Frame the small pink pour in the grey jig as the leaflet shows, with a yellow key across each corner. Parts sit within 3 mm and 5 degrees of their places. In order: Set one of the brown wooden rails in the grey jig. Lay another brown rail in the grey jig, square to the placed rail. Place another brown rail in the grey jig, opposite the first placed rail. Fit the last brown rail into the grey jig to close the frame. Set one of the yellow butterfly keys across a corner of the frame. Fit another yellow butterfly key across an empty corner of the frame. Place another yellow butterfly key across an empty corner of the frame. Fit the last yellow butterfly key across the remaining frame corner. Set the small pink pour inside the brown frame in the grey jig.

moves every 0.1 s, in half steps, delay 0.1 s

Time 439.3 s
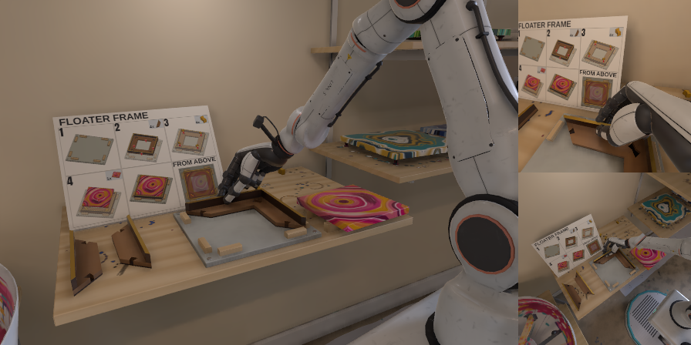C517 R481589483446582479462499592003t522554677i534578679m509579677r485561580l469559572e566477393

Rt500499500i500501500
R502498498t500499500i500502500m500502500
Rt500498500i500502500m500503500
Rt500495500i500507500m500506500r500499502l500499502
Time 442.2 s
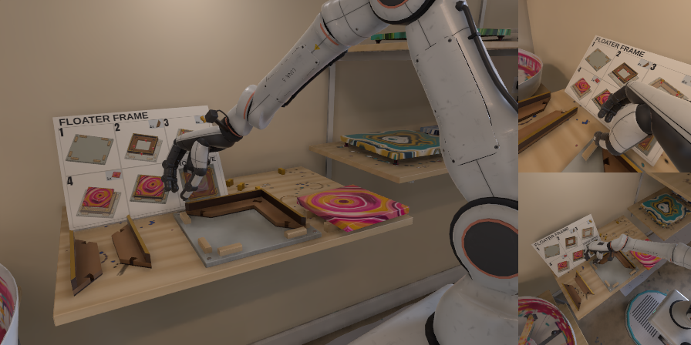C517 R450578468465593485425482563032t522540676i534593678m509593678r486557594l470555584e558477389

R432494444527458492500
R436496442529458491500
R439496439529458491500
R445500436527460492500
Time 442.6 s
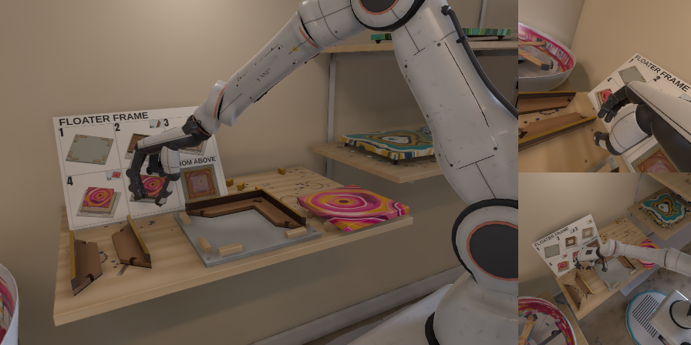C517 R435578456476597497408478532032t522540676i534593678m509593678r486557594l470555584e551479387

R446500432527460492500
R448502427527458490500
R451504423527458490500
R454506418527460492500
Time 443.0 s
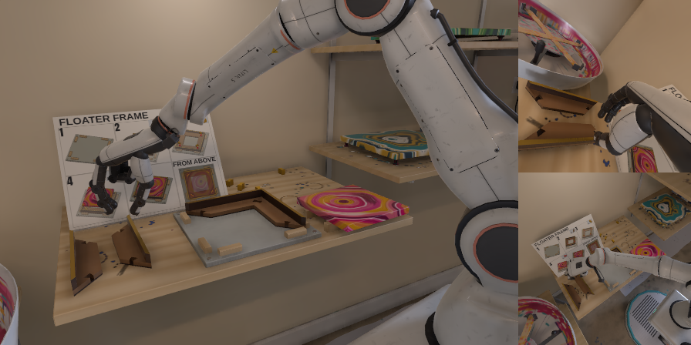C517 R423578442483598511401484497032t522540676i534593678m509593678r486557594l470555584e545481385

R455510412527460492500
R457516410525462490500
R458520418521466493500
R462522431517472495500
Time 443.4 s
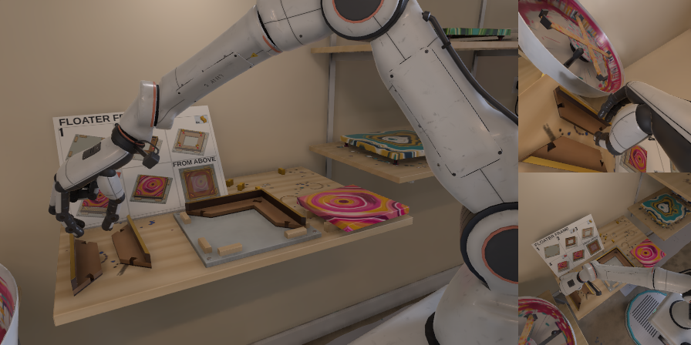C517 R413582424485595526406495466032t522540676i534593678m509593678r486557594l470555584e539482379

R473520456510482496500
R481518473504490499500
R490510489
R497500496
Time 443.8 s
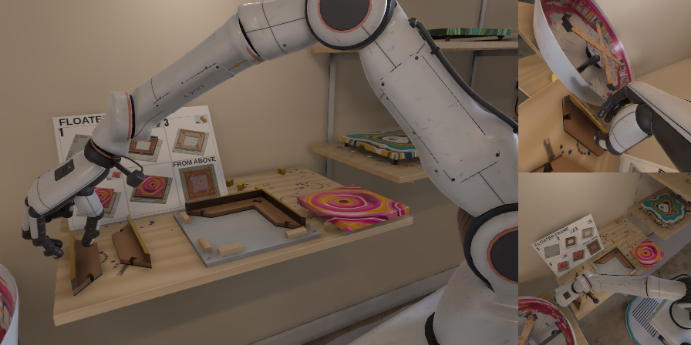C517 R407586415484594532411501454032t522540676i534593678m509593678r486557594l470555584e533485377

R502496500500500500500
hold
hold
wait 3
R504496501
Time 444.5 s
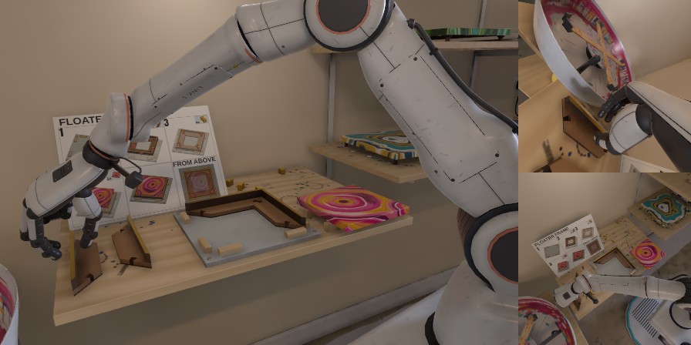C517 R407586415484594532411501454032t522540676i534593678m509593678r486557594l470555584e533486377

hold
hold
hold
R502510500t500505500i500495500m500495500
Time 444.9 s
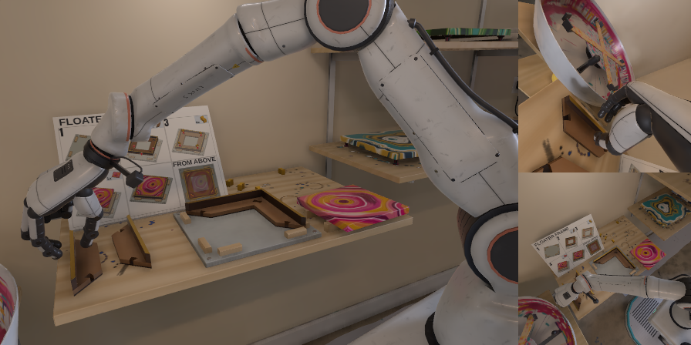C517 R407586415484594532411501454032t522540676i534593678m509593678r486557594l470555584e533485377

R502520502
R503524504i500495500m500495500
R502518502500502502500t500503500i500497500m500497500
R502510500t500503499i500498499m499498499
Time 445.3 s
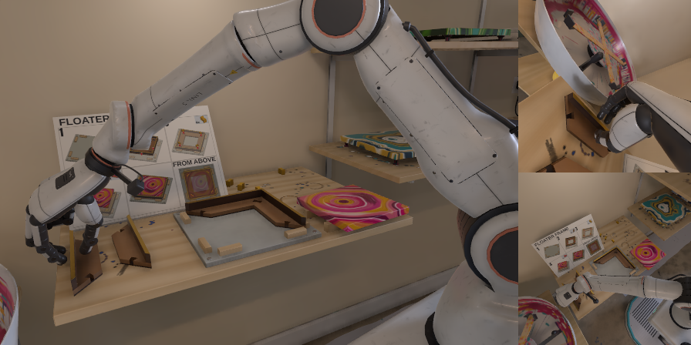C517 R407591416485594532411501455022t522544676i534587678m509588678r486557594l470555584e532487377

Rt499500500i500499500m500499500
Rt500501500i500499500m500499500
Rt500507498i499496499m500496499r500501496l501501497
Rt501513497i499493498m499493498r500500496l501501496
Rt502517495i499491497m499492497r500500496
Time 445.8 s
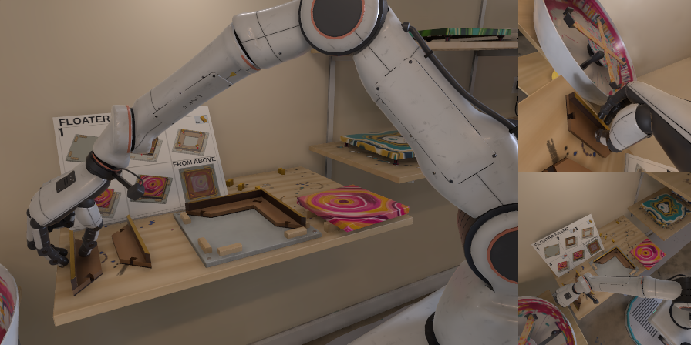C517 R407592416484593532411500455016t522548676i533585678m509585677r486557593l470555584e531487377

Rr500500496l501501496
Rt501510497i499494499m500495498r500500496
Rr500501496l501501497
Rt501510497i499493498m500494498r500501496l500501497
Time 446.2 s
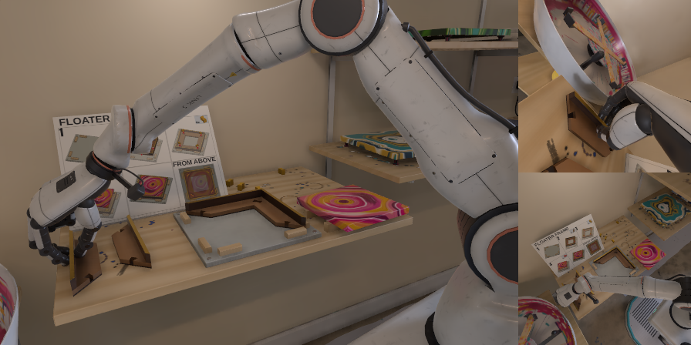C517 R407592416484593532411500455004t522556674i533580676m508581676r486557587l470557578e531487377

Rt501512497i499493498r499501496l500501497
Rt501512496m500494498r499501496l500501497
R504496499i499492498m500493498r499501497l500501497
R508484501t501513495l500501498
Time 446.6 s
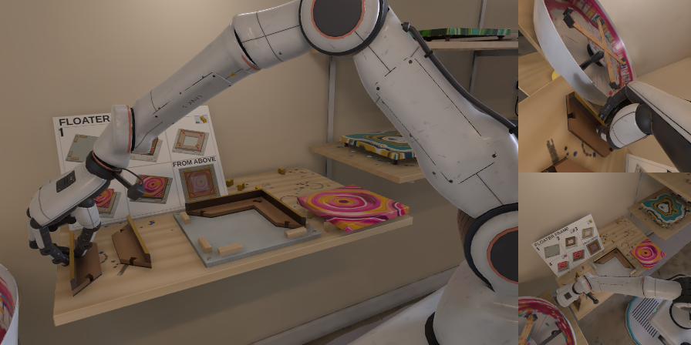C517 R407591416484593532411500455003t522556675i533580677m509580676r486558582l470558574e531487377

R515468506t501513496i499491497r500502498
R537454516
R561452527
R585454539t501515495m499492497r500501499
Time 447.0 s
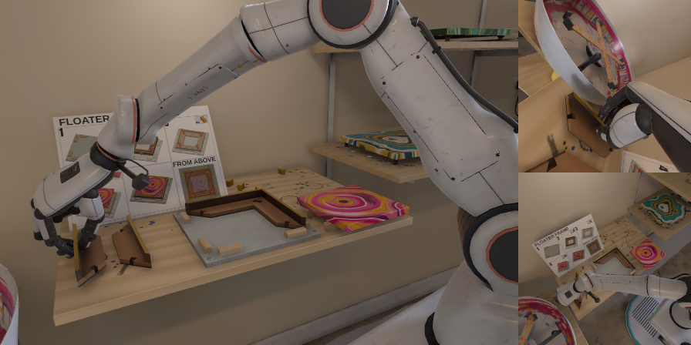C517 R410586418484593532411500455003t522555675i534579677m509580677r486560580l469559572e535484377

R598460545
R607468549500502500500
R607474549
R609480549498502498500
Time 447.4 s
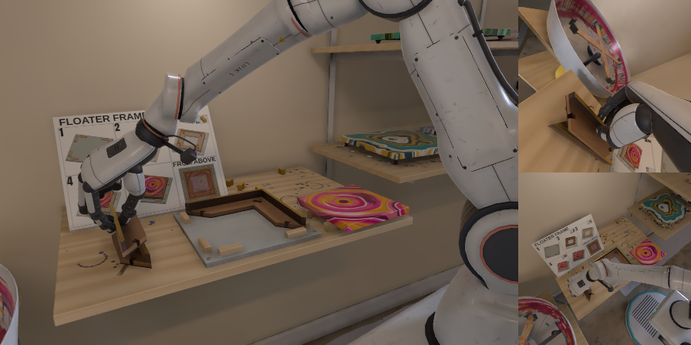C517 R430578427483593532410499456003t522555675i534579677m509579677r486561579l469559572e550475376

R609484549
R605490548
R598494545
R581502538499502496500
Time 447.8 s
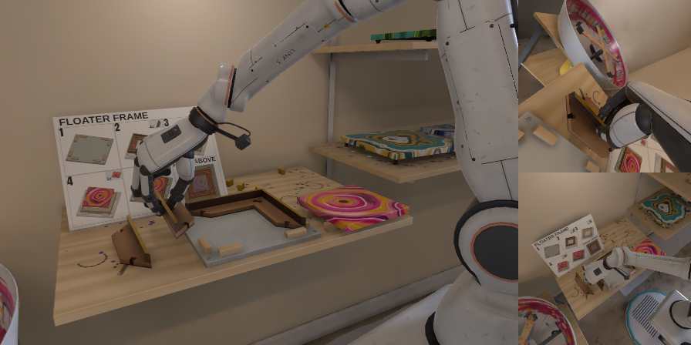C517 R453574437482593532410498456003t522555675i534579677m509579677r486561579l469559572e563471373

R561508529
R542516520
R524518510
R511512504
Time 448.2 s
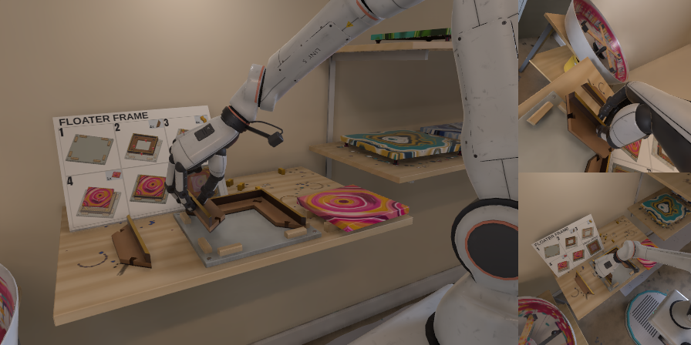C517 R467576444483593531410498457003t522555675i534579677m509579677r486561579l469559572e568470373

hold
R502498500
hold
hold
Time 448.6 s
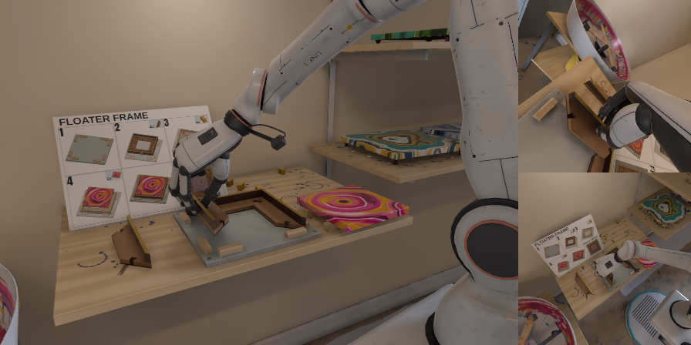C517 R468578445484594531410499457003t522555675i534579677m509579677r486561579l469559572e567470374

hold
R504502497
R504510497502498502500
R504516497
R502520500500500500500
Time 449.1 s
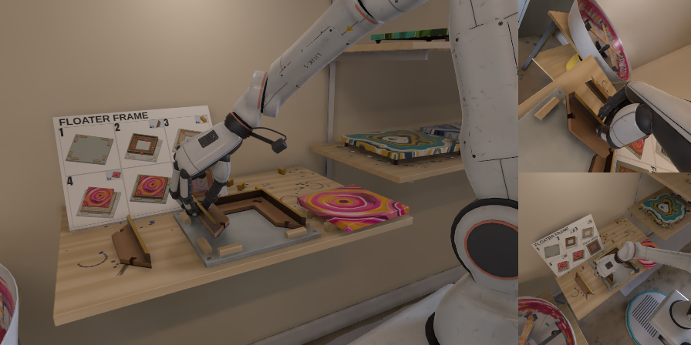C517 R468580444483593532410499456003t522555675i534579677m509579677r486561579l469559572e567470374

R502526500
R502528500
R500522502
R498514502
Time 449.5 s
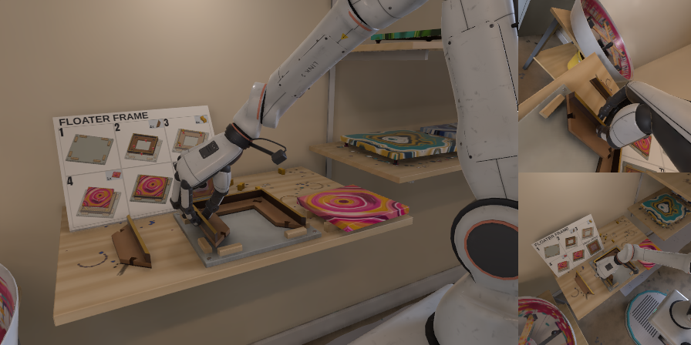C517 R468586444484593532410499456003t522555675i534579677m509579677r486561579l469559572e565471376

R498510502
R498506500
R498502500t502515495i498491497
hold
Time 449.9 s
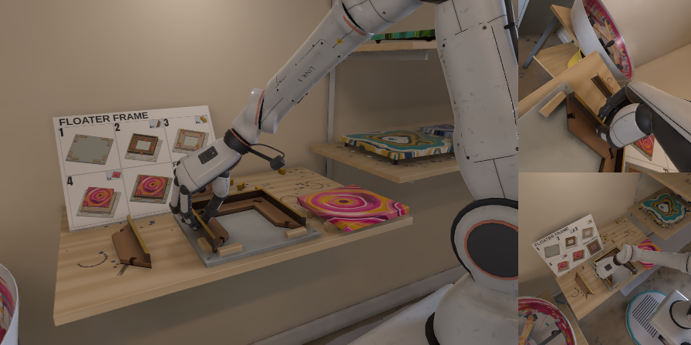C517 R467588445484593532410499456003t522555675i534579677m509579677r486561579l469559572e564472378

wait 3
R502500498
hold
hold
Rt501512496i498493498m500494497
Rt500504499i499498499m500498499
Rt500499500i500501500m500501500
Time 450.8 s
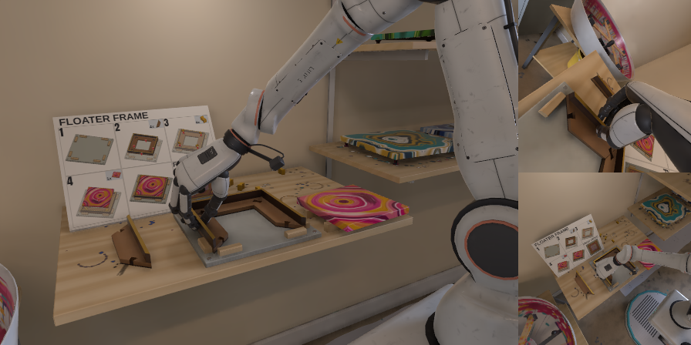C517 R467588445483593532410499456003t522555675i533579678m509579677r486561579l469559572e564472378

Rt500499500i501501500
Rt500499500i500502500m500502500
Rt500498500i500503500m500503500
Rt500494500i500507500m500507500r500499502l500499502
Rt500491500i500507500m500508500r500496504
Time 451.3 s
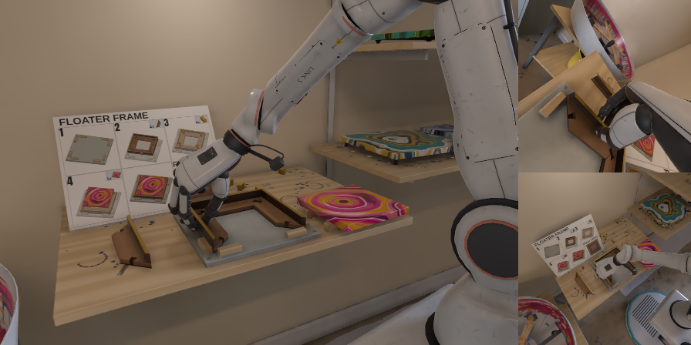C517 R467589445484593532410499456008t522552676i534581678m509582677r486561579l469559572e563472378

Rt500494501i500506501r500497508l501497507
Rt500497501r500499506l501499504
Rt500499501i500501500r500500504l501498508
Rr500500503
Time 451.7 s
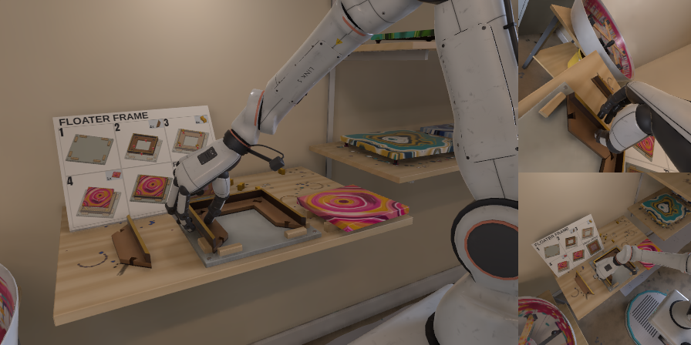C517 R467588445484593532410499456023t522545676i534589678m509589677r486557587l469557578e563472378

Rt499498501r500500503l501499505
Rt499498500r500500503
Rr500500503
Rr500500503
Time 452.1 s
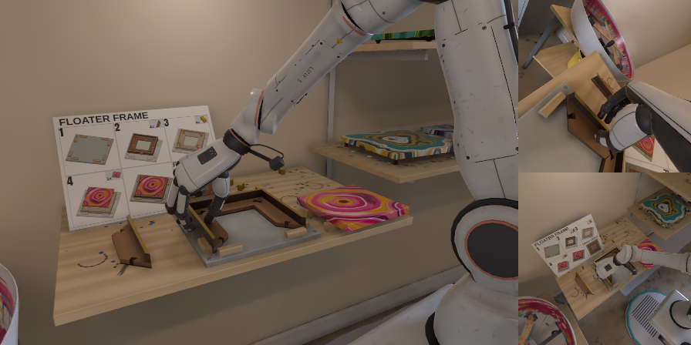C517 R467588445484593532410499456024t521544677i534589678m509590677r486557591l470555584e563472378

R502494500
R502488500
R502478500
R502470498t500497500i500504500m500504500
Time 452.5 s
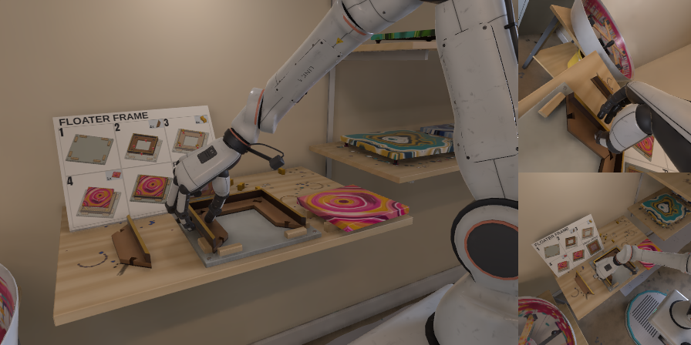C517 R467587445484593532410499456025t521543676i534589678m509590677r486557593l470556584e564472377

R495466497
R483466495
R458468489496498499500
R430472483494496499500
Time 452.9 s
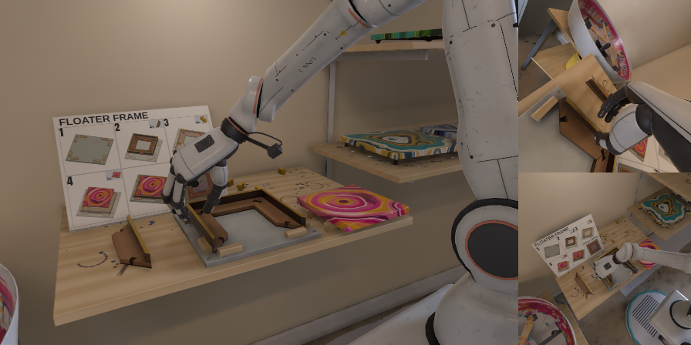C517 R465581444483593532410499456032t521540677i534593678m509593677r486557593l470556584e565471375

R405486477494494499500
R394500473492494499500
R403516475492494499500
R424528480494496501500
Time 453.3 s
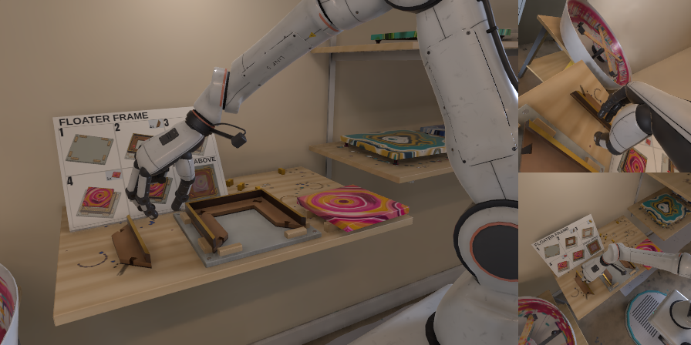C517 R446578439484595526412498453032t521540677i534593678m509593677r486557593l470556584e555475380

R451530488496498503500
R475526494
R491512497
R502502498
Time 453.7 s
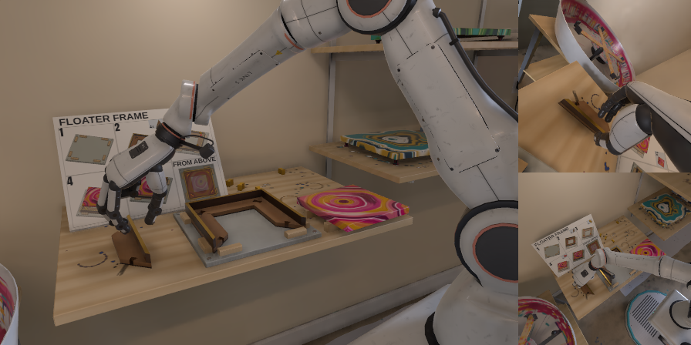C517 R434585436485596523413498452032t521540677i534593678m509594677r486557593l470556584e545481384

R504498499
hold
hold
hold
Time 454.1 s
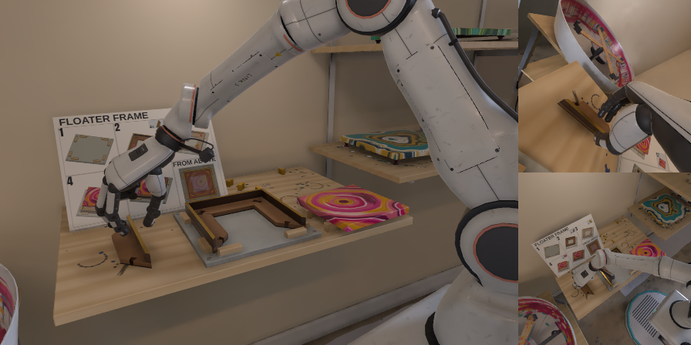C517 R433585436484596523413497451032t521540677i534593678m509594677r486557593l470556584e545481384

R502510500500498500500t501506500i500495500m500496500
R500522500
R500528500i500495500m500496500
R502522500t500503500i500497500m500496500
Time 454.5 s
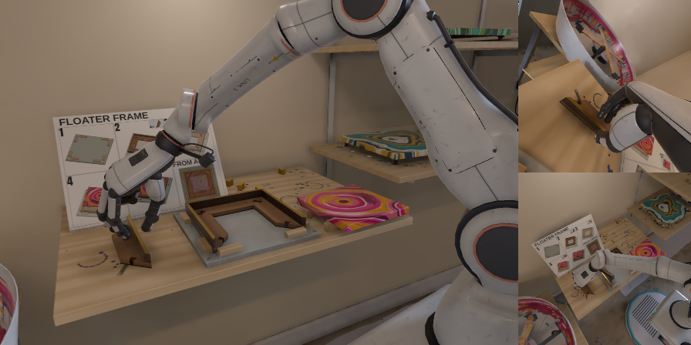C517 R433589436484596523413497451023t521545677i534589678m509590677r486557593l470556584e544482385

R504512499t500503499m500499500
Rt500501500m500499500
Rt500503500i500498500m500499500
Rt500507498i499496499m500496499r500500496l500501497
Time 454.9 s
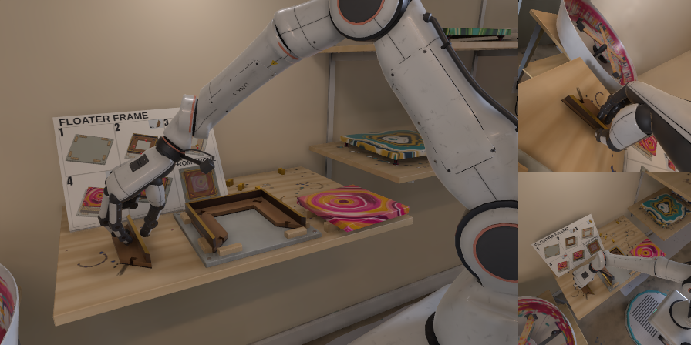C517 R433591436484596523413497451019t522547676i534587678m509588677r486557593l470556584e543482386

Rt501514496i499492498m499493498l501500496
Rt501517495i499490497m499491497r500500496l501501496
Ri499493498r499500496l501501496
Rt501512496i499494498m500495498r499500496
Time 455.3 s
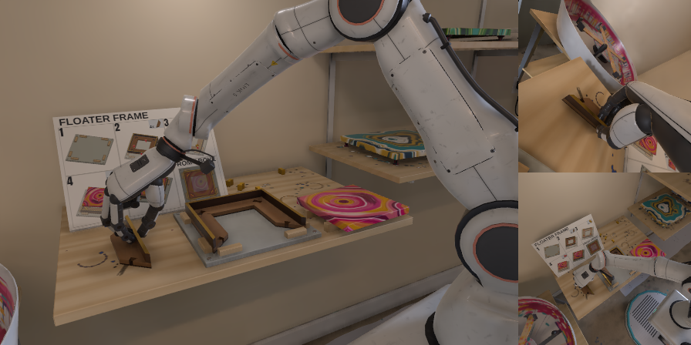C517 R433591436484596523413497451004t522556674i533581677m508581676r486557589l470556580e543482386

Ri499493498r500501496l500501497
Rt501512496m500495498r500501496l500501497
Rr500501496l500501497
Rt501513496m500494498r500501496l500501497
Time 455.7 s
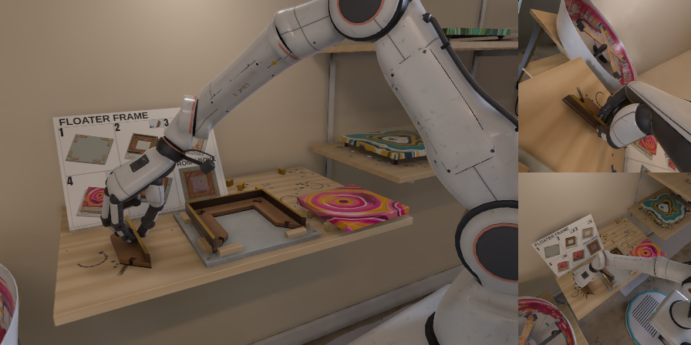C517 R433591436484596523413497451003t522556674i533580677m509581676r486558584l470558576e543482386

R502496498
R504482499500502500500i499493498r499502498l500501498
R506462501500506500500t501510496m500495498
R519440505500518502500t501508497i499494498m500496498r499502499
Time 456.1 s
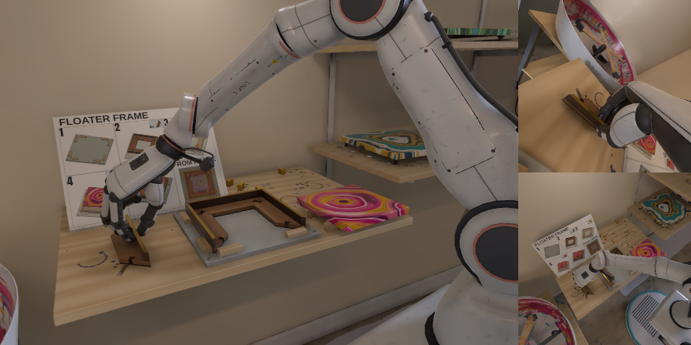C517 R433589436484596523412497452003t522557675i533581677m509581677r486559580l469559573e544482386

R532426509500532502500t501507498r500502499
R551428514500542502500t501510497m499495498
R567440515500548500500t501512496i499493498m499494498
R575460512500550500500t501514495m499493497
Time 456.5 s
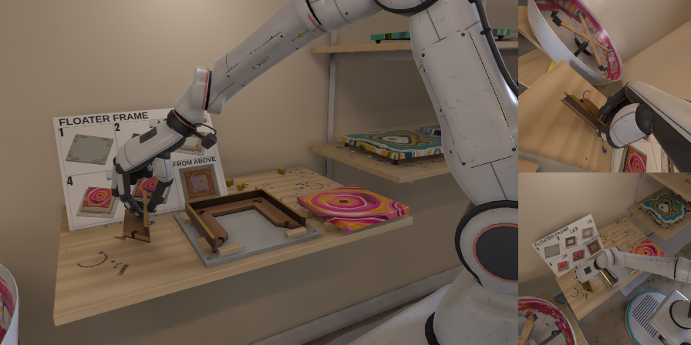C517 R442575439489596526403495476003t522556675i534580677m509581677r486561579l469560572e554475378

R572472505502548500500i498492497
R565482500502542498500t501514495m500493497
R554486497502536498500i498491497
R552492496502534498500
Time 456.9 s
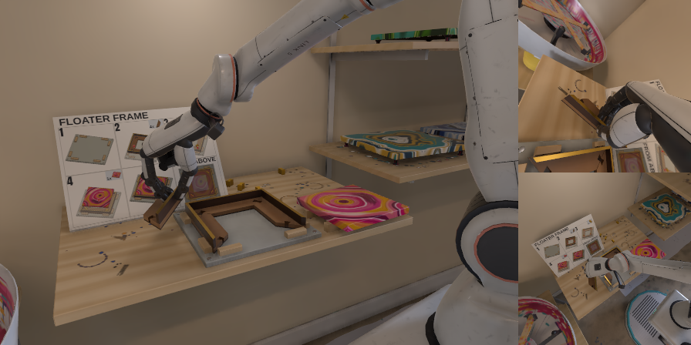C517 R456570440497596527401495509003t522556675i533580677m509581677r486561579l469560572e567469368

R550494494502532500500
R548494494502532498500
R546494495502532498500
R548496494502532498500
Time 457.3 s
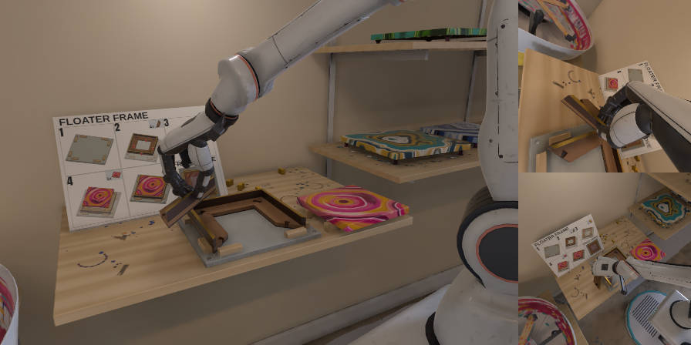C517 R467569439504596528406494534003t522556675i533580677m509581677r486561579l469560572e575467361

R553498491500534498500
R555498491502536500500
R563500488502542500500
R572502484502548498500
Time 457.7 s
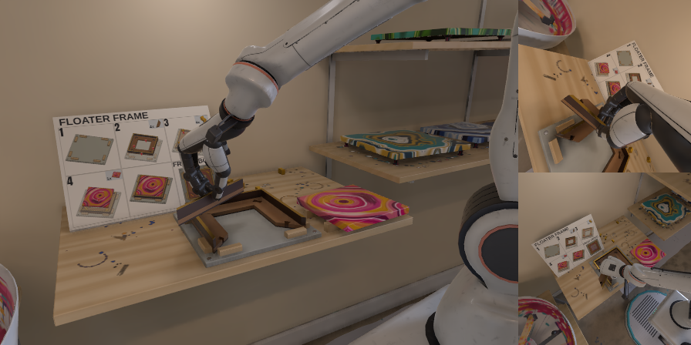C517 R478569437510596526418493557003t522556675i533580677m509581677r486561579l469560572e582467356

R581506485502550498500
R584512482500548498500
R574520484500540498500
R559528486501532496500
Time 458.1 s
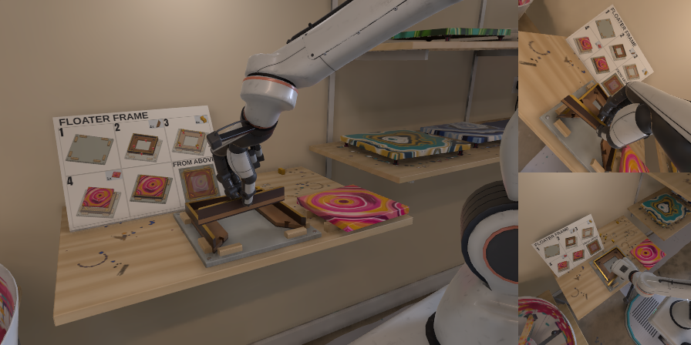C517 R496571433516596521443492582003t522556675i533580677m509581677r486561579l469560572e591467352

R539532492501522496500
R520528497499512496500
R508518499499506496500
hold
